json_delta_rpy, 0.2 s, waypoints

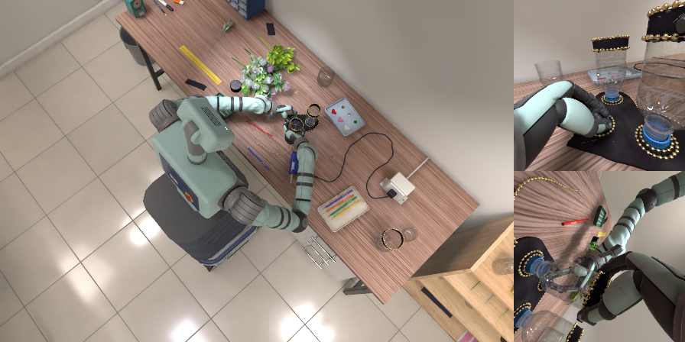R 519 -51 127, 77 39 -50, -43 90 4, 63, tips 11 3 105, 17 78 106, 2 78 105. L 580 14 24, 7 -71 -71, -98 9 -19, 4, tips 13 -31 104, 18 -47 105, 3 -48 105. Base. Camera -136 -498 1753, 22 24 -95, 75 -66 1

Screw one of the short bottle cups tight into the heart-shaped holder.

{"right": {"position": {"x": 0.1, "y": -0.1, "z": 4.3}, "rotation": {"roll": -0.2, "pitch": 0.2, "yaw": 0.0}, "grip": 0.59, "thumb": {"thumb_x": 4.1, "thumb_y": 12.2, "thumb_z": 0.1}, "index": {"index_x": -0.3, "index_y": -9.3, "index_z": 0.0}, "middle": {"middle_x": 1.0, "middle_y": -4.7, "middle_z": 0.0}}, "left": {"position": {"x": 0.2, "y": 0.4, "z": -1.8}, "rotation": {"roll": 0.1, "pitch": 0.2, "yaw": 0.0}, "grip": 0.03, "thumb": {"thumb_x": -0.1, "thumb_y": -0.7, "thumb_z": -0.2}, "index": {"index_x": 0.5, "index_y": 0.1, "index_z": 0.1}, "middle": {"middle_x": -0.1, "middle_y": 1.3, "middle_z": -0.3}}, "base": {"forward": 0.0, "left": 0.2, "turn_left": 0.0}}
